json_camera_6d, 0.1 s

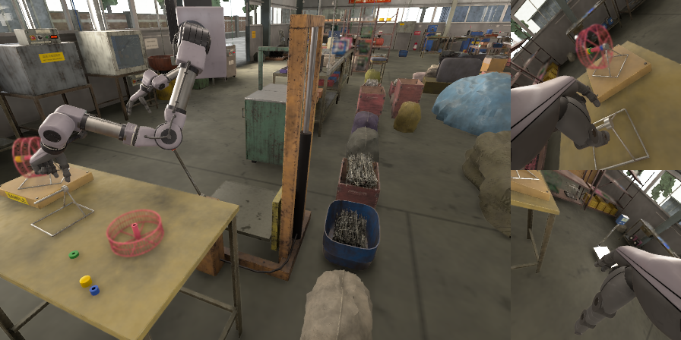R -707 -353 1624, 1 87 49, -97 13 -22, 96, tips 15 -12 123, 26 105 124, 5 106 125, -16 106 122, -40 102 103. L -684 24 930, 0 87 49, 94 16 -29, 31, tips 15 -15 124, 23 -78 125, 5 -43 74, -11 -40 66, -27 -38 60. Base. Camera 625, -1 -87 -49
{"right": {"position": [-0.707, -0.353, 1.624], "rotation": [0.254, 0.470, -0.845, -0.967, 0.130, -0.218], "gripper": 0.096, "thumb": [0.015, -0.012, 0.123], "index": [0.026, 0.105, 0.124], "middle": [0.005, 0.106, 0.125], "ring": [-0.016, 0.106, 0.122], "little": [-0.040, 0.102, 0.103]}, "left": {"position": [-0.684, 0.024, 0.930], "rotation": [0.330, -0.464, 0.822, 0.944, 0.159, -0.290], "gripper": 0.031, "thumb": [0.015, -0.015, 0.124], "index": [0.023, -0.078, 0.125], "middle": [0.005, -0.043, 0.074], "ring": [-0.011, -0.040, 0.066], "little": [-0.027, -0.038, 0.060]}, "base": [0.000, 0.000, 0.000]}

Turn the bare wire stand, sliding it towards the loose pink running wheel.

{"right": {"position": [-0.707, -0.353, 1.624], "rotation": [0.254, 0.470, -0.845, -0.967, 0.131, -0.218], "gripper": 0.096, "thumb": [0.015, -0.012, 0.123], "index": [0.026, 0.105, 0.124], "middle": [0.005, 0.106, 0.125], "ring": [-0.016, 0.106, 0.122], "little": [-0.040, 0.102, 0.103]}, "left": {"position": [-0.683, 0.040, 0.938], "rotation": [0.323, -0.459, 0.828, 0.947, 0.151, -0.285], "gripper": 0.021, "thumb": [0.015, -0.023, 0.124], "index": [0.023, -0.071, 0.125], "middle": [0.005, -0.044, 0.075], "ring": [-0.011, -0.041, 0.066], "little": [-0.027, -0.038, 0.060]}, "base": [0.000, 0.000, 0.000]}
